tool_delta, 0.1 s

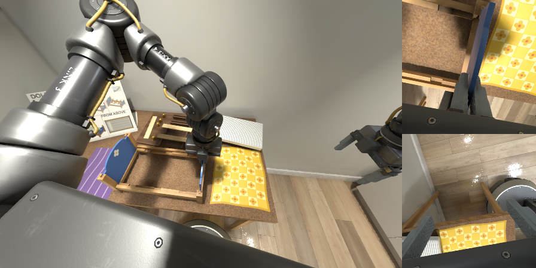R 487 395 206, 0 100 0, -8 0 -100, 110. L 9 453 248, 0 100 -1, 99 0 -12, 6. Base. Camera 638, 0 77 64, 100 0 0

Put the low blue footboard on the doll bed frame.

R500500500 L500499506500500500494 B500500500
